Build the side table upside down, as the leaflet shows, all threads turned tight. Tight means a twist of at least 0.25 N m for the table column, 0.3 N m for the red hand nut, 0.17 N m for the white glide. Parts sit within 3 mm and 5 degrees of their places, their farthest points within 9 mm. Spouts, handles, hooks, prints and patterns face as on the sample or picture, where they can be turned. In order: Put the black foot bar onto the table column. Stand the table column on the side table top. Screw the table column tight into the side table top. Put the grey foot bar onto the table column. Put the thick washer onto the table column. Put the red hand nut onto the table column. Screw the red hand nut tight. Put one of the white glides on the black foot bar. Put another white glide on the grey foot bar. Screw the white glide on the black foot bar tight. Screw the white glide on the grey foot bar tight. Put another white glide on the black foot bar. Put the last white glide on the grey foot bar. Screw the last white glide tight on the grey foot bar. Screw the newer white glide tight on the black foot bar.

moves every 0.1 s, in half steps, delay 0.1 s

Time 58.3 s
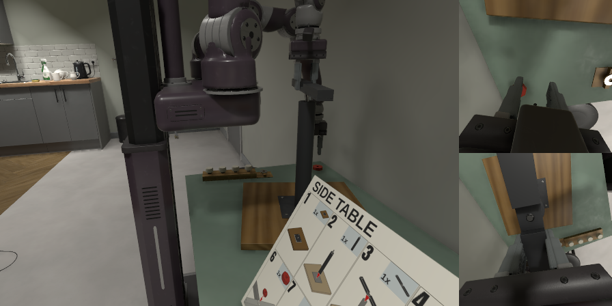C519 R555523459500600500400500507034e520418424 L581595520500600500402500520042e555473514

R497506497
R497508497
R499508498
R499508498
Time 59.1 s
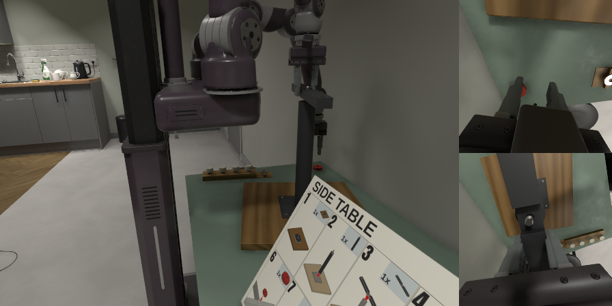C519 R555528459500600500400500507034e522420426 L581595520500600500402500520042e555473514

R497508499
R497508499
R497506499
hold
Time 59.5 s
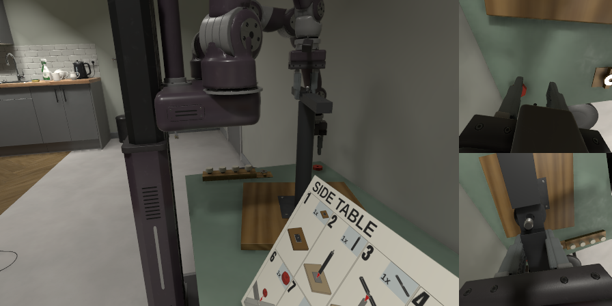C519 R555530459500600500400500507034e523421427 L581595520500600500402500520042e555473514

hold
R499496498
hold
hold
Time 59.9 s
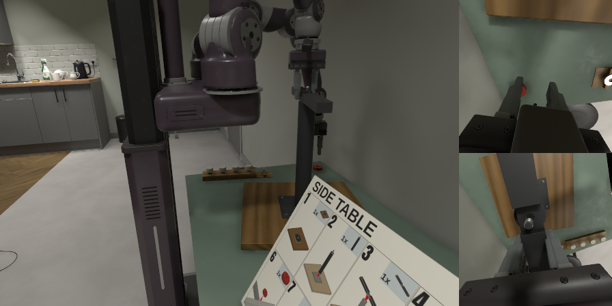C519 R555530459500600500400500507034e523421427 L581595520500600500402500520042e555473514

hold
R497498499499500498522
hold
hold
hold
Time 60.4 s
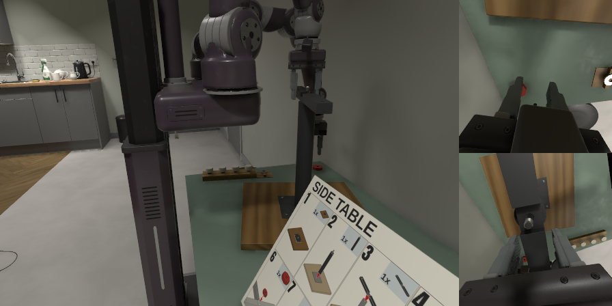C519 R555530459500600500400500507056e522420427 L581595520500600500402500520042e555473514

hold
R499492498
R497480499
R497460499502500499500
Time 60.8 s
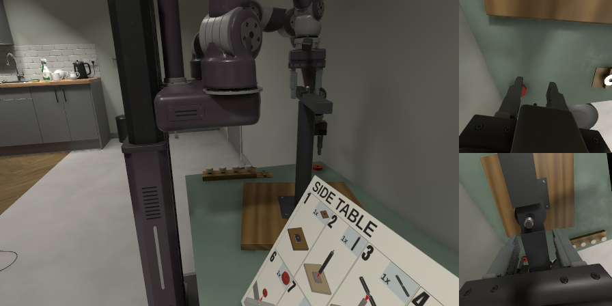C519 R555528459500600500400500507056e522420426 L581595520500600500402500520042e555473514

R497440499
R506440484500502500500
R518458461500504500500
R533482431500506500500
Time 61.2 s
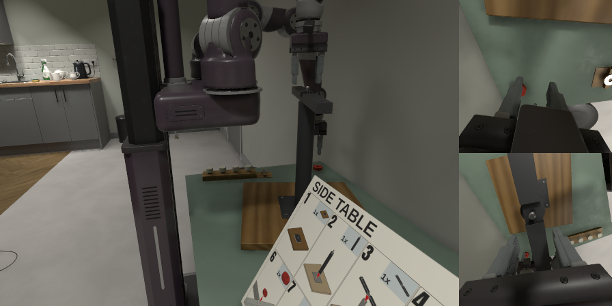C519 R557517455501600501400501508056e517416419 L580595520500600500402500520042e555473514

R545504404498510501500
R551522388498512501500
R549536382500512500500
R542550383500510500500
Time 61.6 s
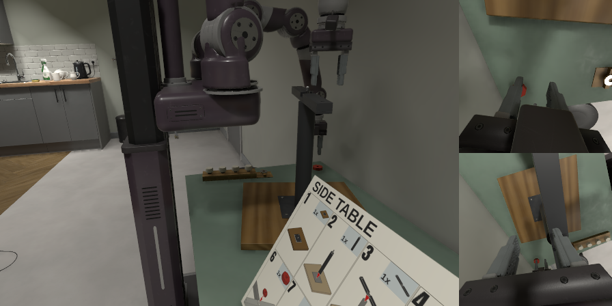C519 R567521433500600501401500516056e520417413 L581595520500600500402500520042e555473514

R535560386497508499500
R531568388497508497500
R526572390497506497500
R520576393497504499500
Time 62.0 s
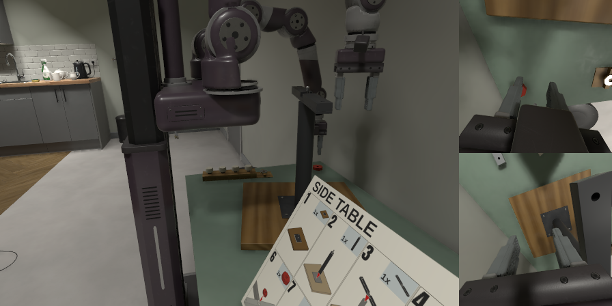C519 R574535410500600501402500521056e533422407 L581595520500600500402500520042e555473514

R516580392
R517580394
R516582392
R517580394499498498500
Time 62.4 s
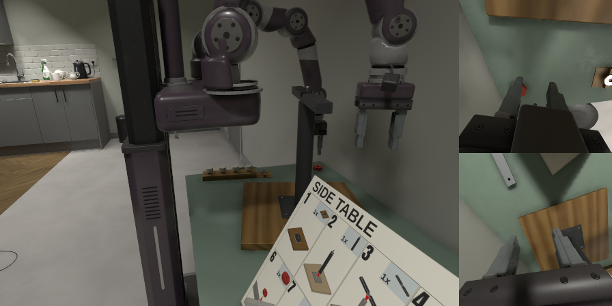C519 R579552387499600501402499522056e547433394 L581595519500600500402500520042e555473514

R517580394499496498500
R515580395497494497500
R515582395497492497500
R516582397497490499500
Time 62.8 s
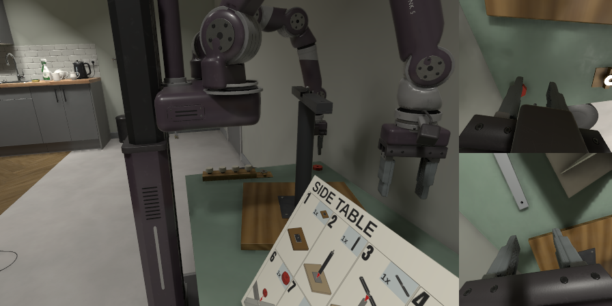C519 R582567368500600501402500518056e554445382 L581595519500600500402500520042e555473514

R517584394497488499500
R515582395497488499500
R516580397497486497500
R513574407497486497500
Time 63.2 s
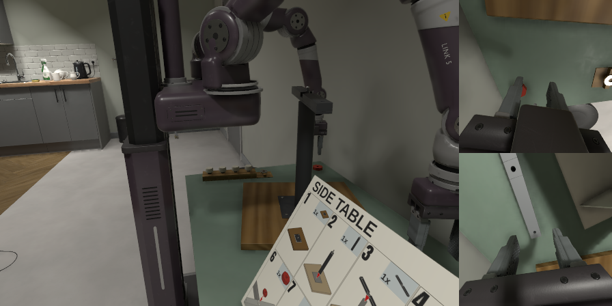C519 R586586343500600501400500508056e559469363 L581595519500600500402500520042e555473514

R511566416497486499500
R508556440497490499500
R504548463499494498500
R502534484499496498500
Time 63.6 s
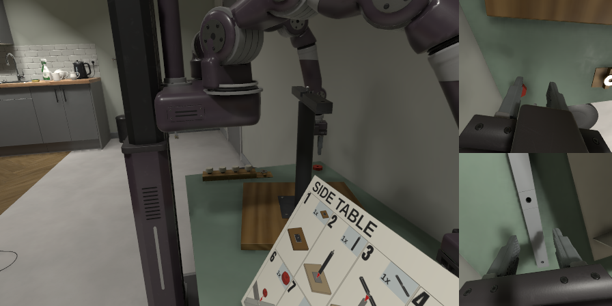C519 R588598329500600501400500501056e558485355 L581595519500600500402500520042e555473514

R500522496
R500510500
R498502501497500499500
hold
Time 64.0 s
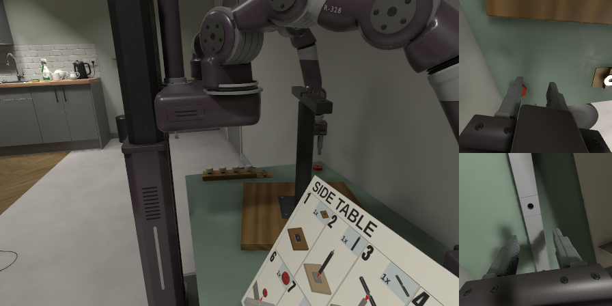C519 R589602328500600500400500500056e558488355 L581595519500600500402500520042e555473514

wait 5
R499496503
hold
hold
R498500501
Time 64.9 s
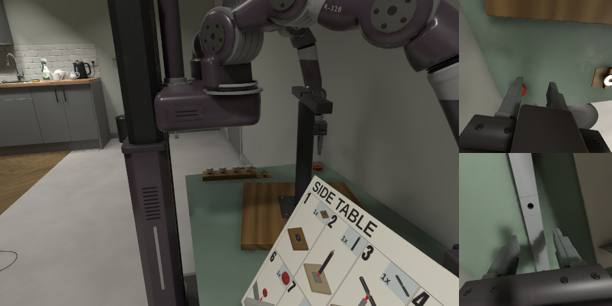C519 R589601329500600500400500500056e559488355 L581595519500600500402500520042e555473514

R498510496
R499524494
R500546496
R500560496
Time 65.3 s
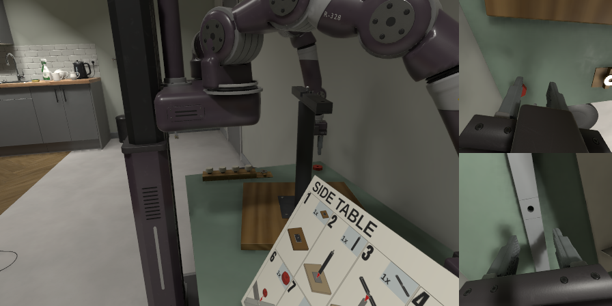C519 R589607327500600500400500500056e558494355 L581595519500600500402500520042e555473514

R497556499
R498544501
R498526501
R498514501
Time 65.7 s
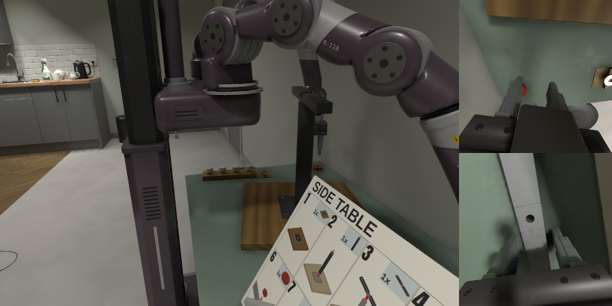C519 R589617327500600500400500500056e558505355 L581595519500600500402500520042e555473514

hold
hold
hold
hold
R498498501500502500468
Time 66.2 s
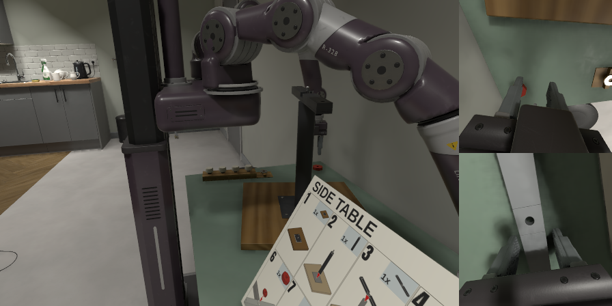C519 R589618327500600500400500500056e558506355 L581595519500600500402500520042e555473514

hold
hold
hold
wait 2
R499482503
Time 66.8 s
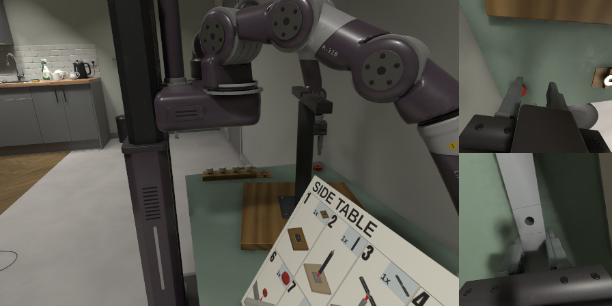C519 R589618327500600500400500501034e558506355 L581595519500600500402500520042e555473514

R499464503
R500430500499498498500
R499402507
R499382522498494501500
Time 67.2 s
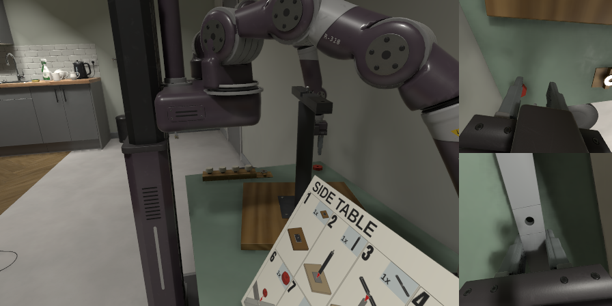C519 R589609327501600500400501500034e558492355 L581595519500600500402500520042e555473514

R497376543498490501500
R498380564500484500500
R496392580501482502500
R495402592501478502500
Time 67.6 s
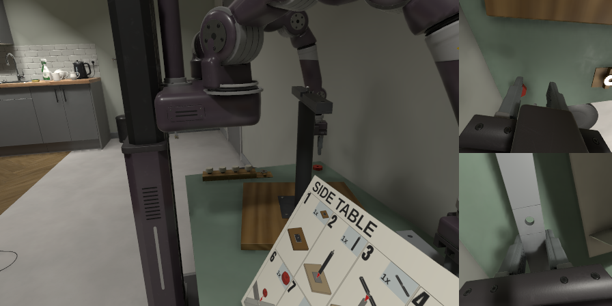C519 R589585338501600499400501492034e558467363 L581595519500600500402500520042e555473514

R495408598503474501500
R495414603503472501500
R494418605500470500500
R495422607500468500500
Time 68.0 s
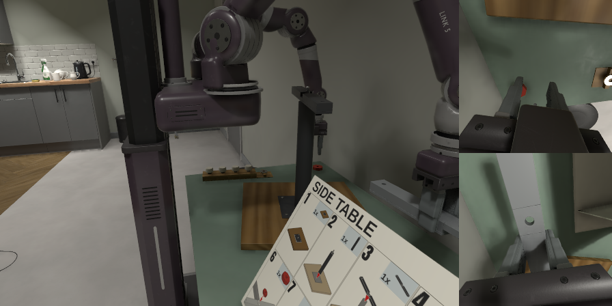C519 R588567359501600500404500473034e556448378 L581595519500600500402500520042e555473514

R494426605501468502500
R496436596501470502500
R497446582502474499500
R496458561502480499500
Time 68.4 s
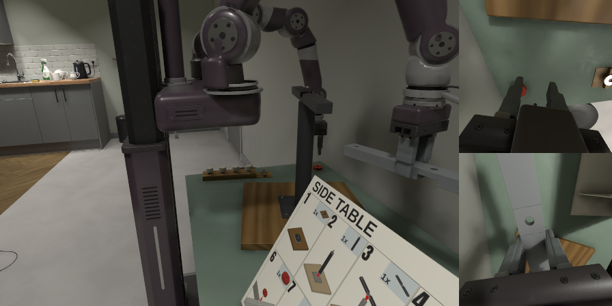C519 R587553380500600499412500452034e551437392 L581595519500600500402500520042e555473514

R498468545500484500500
R498476529500490500500
R498486516500494500500
R499492507
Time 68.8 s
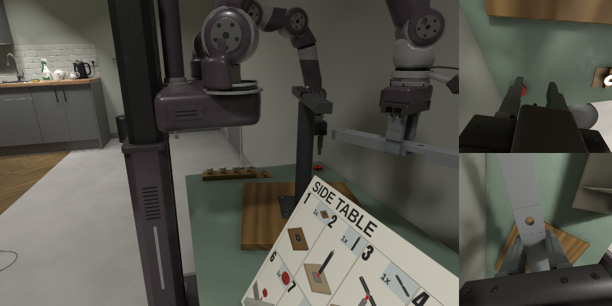C519 R587548389500600500418500443034e548434396 L581595519500600500402500520042e555473514

R499494503
R500494500499500498500
hold
R498496501 B499500501
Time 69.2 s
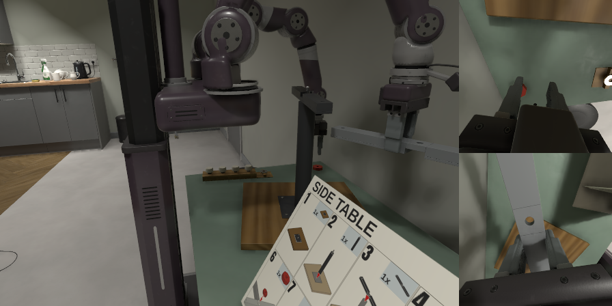C519 R587548389500600500418500443034e548433396 L581595519500600500402500520042e555473514

B492498510
B478495527
B464491545
R488492497498500496500 B455488557
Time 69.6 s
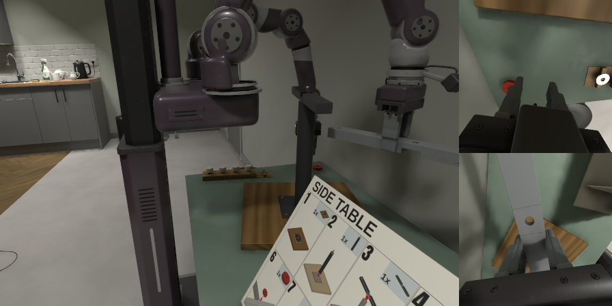C519 R584548394499600500422500437034e544433398 L568595523500600500401500512042e542473516

B452487561
B454488558
B464491546
B477495530
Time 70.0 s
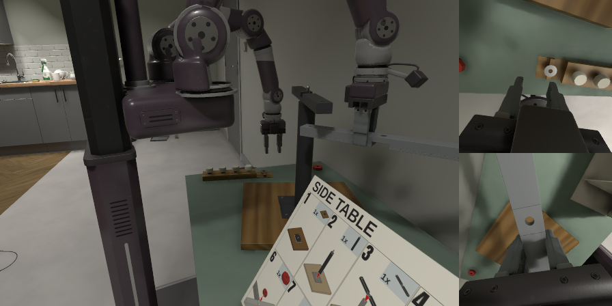C519 R573547402501600500434501425034e535433401 L536594528500600500400500496042e513473517

hold
hold
hold
hold
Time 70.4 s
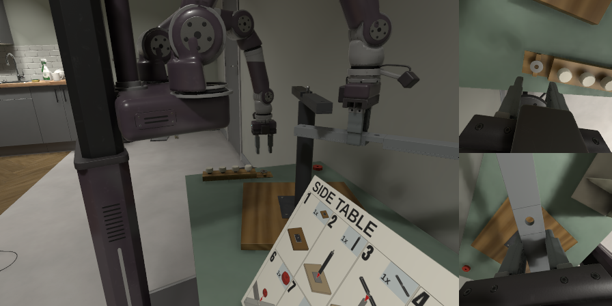C519 R573548404500600500435500424034e533434402 L533595529500600500400500494042e509473517

hold
hold
hold
hold
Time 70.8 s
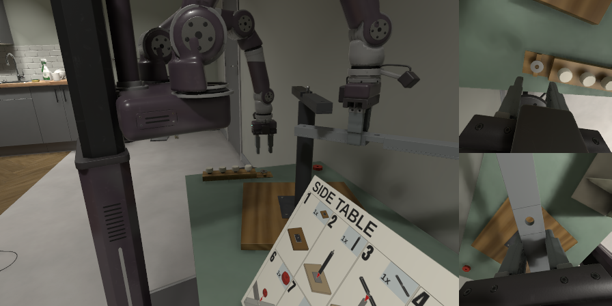C519 R573548404501600500435501424034e533433401 L533595528500600500400500494042e509473517

R502494499500512500500
R507490497498526501500
R515482494497548499500
R519470494499564498500
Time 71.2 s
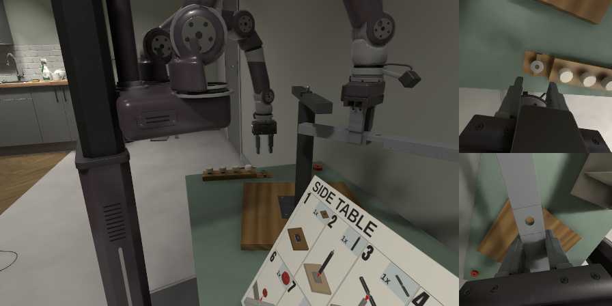C519 R575546403500600500421500439034e534433401 L533595528500600500400500494042e509473517

R514444498499566498500
R506418504499556498500
R493394514499536498500
R479380527
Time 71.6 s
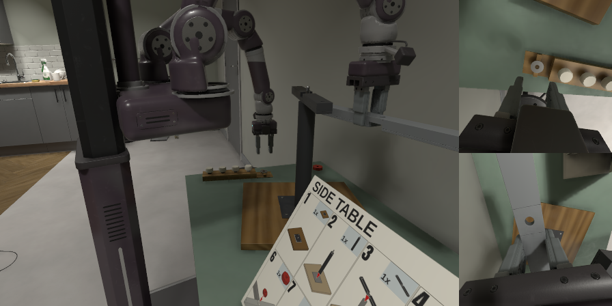C519 R576531404501600500403501477034e526426401 L533595528500600500400500494042e509473517

R461386546498486501500
R448404565498464501500
R440436588498444501500
R436466603501428502500
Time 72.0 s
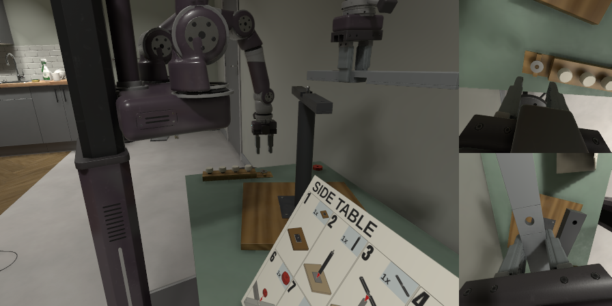C519 R568512415501600499408501461034e513418403 L533595528500600500400500494042e509473517

R430488610501420502500
R428498608501416502500
R426504605501416502500
R426508600501418502500
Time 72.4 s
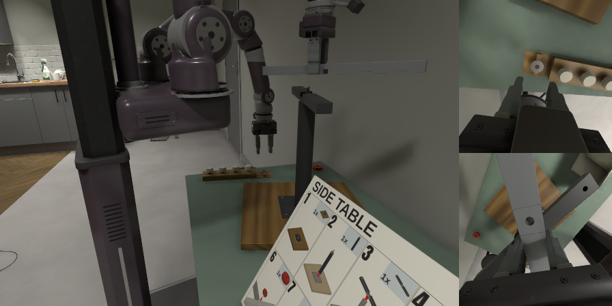C519 R553511441501600499452500413034e503416410 L533595529500600500400500494042e509473517

R441516589501428502500
R460524572503444501500
R478532545503466501500
R491534519502486499500
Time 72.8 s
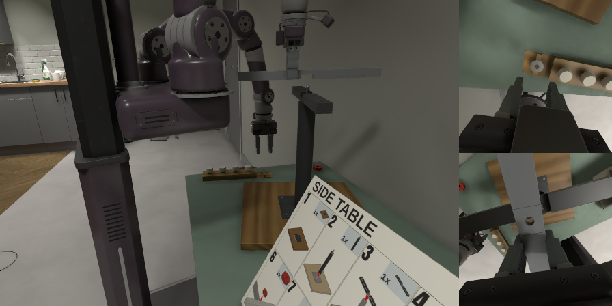C519 R544516456500600499491499400034e504418417 L533595529500600500400500494042e509473517

R497526503
R497514499
hold
R497498499
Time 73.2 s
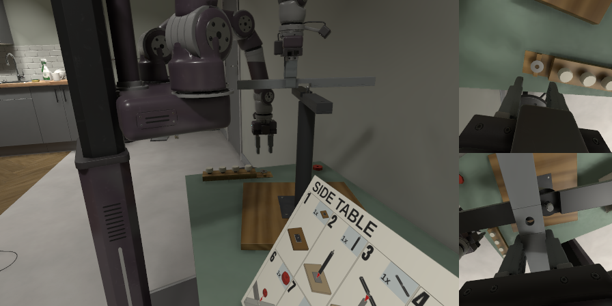C519 R544521457500600500492500400034e506420419 L533595529500600500400500494042e509473517

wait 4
R499496498
R498496496
hold
R499496498
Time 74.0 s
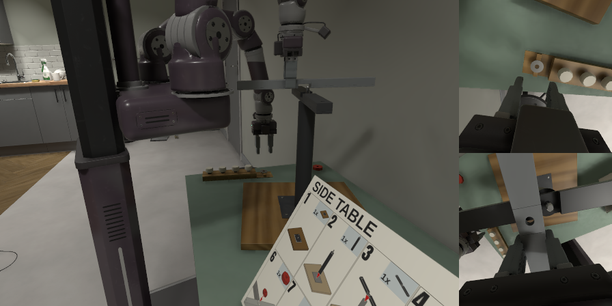C519 R544521457500600500492500400034e506420419 L533595529500600500400500494042e509473517

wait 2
R498496496
R500496491
R501496487
R501496487
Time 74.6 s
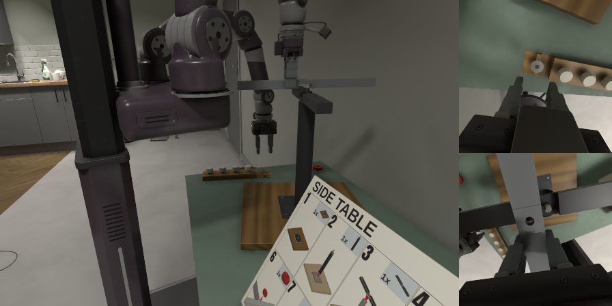C519 R544521455500600500492500400034e506420418 L533595529500600500400500494042e509473517

R501496487499498498500
R501496487
R501496487
R501494487
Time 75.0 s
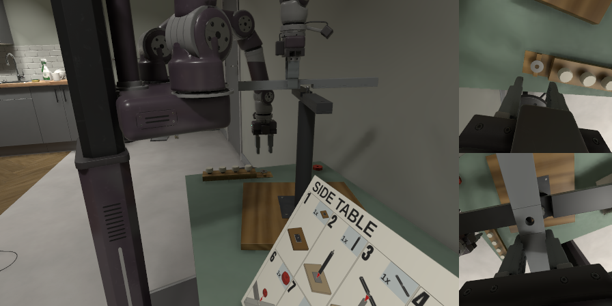C519 R544521453500600500493500400034e506419417 L533595529500600500400500494042e509473517

R501494487
R499496487
R500496489
R501496488
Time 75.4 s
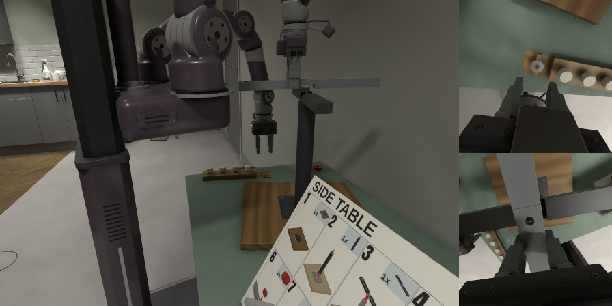C519 R545521451500600500493500400034e505419416 L533595529500600500400500494042e509473517

R500498491
R499500494
R498502496
R499506498
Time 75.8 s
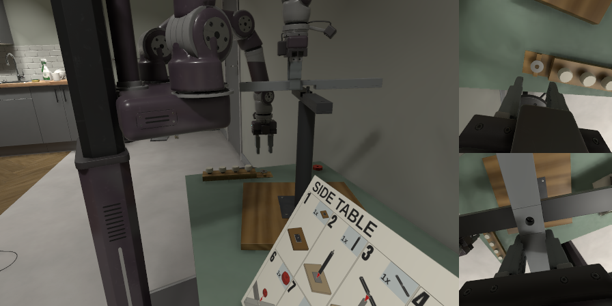C519 R545522449500600500493500400034e505419416 L533595529500600500400500494042e509473517

R499508498
R499508498
R497508499
R497508499
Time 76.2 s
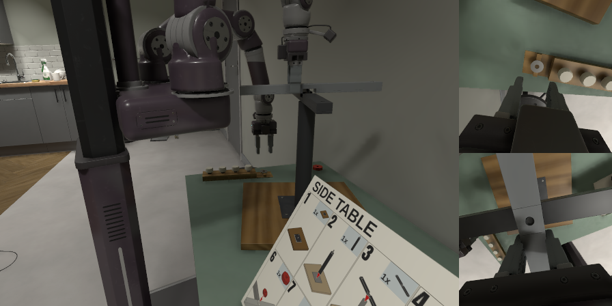C519 R545524449500600500493500400034e507420417 L533595529500600500400500494042e509473517

R499506498
R499506498
R497508499
R497496499
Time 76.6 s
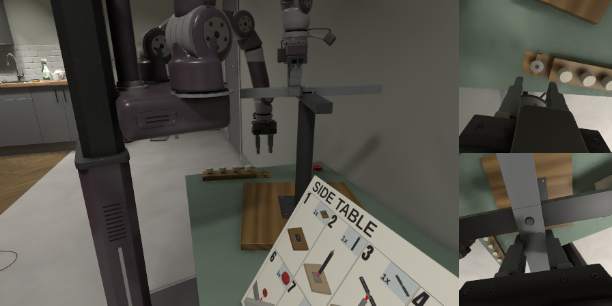C519 R545526449502600500493500400034e507420417 L533595529500600500400500494042e509473517

hold
hold
hold
hold
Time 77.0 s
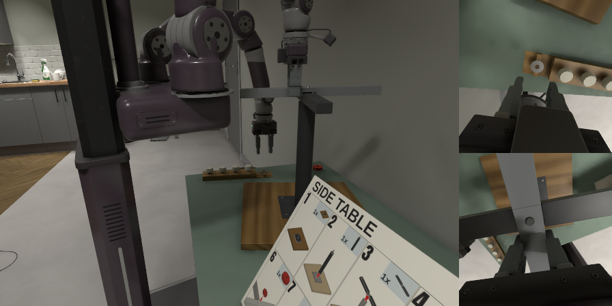C519 R545526449500600500493500400034e507420417 L533595529500600500400500494042e509473517

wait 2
R497496499
R497498497
hold
R501496497
